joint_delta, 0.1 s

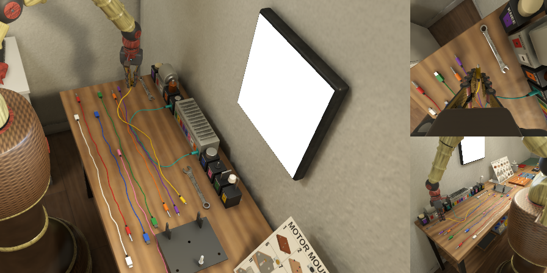R joints -27 45 30 70 1 34 -36, 619 302 85, 0 1 -100, 88 -47 -1, 10. Torso joints 398. Base. Camera 199 -1050 1290, 37 57 -73, 90 -42 12

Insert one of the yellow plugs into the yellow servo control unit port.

R543493503508488499642490 B500500500
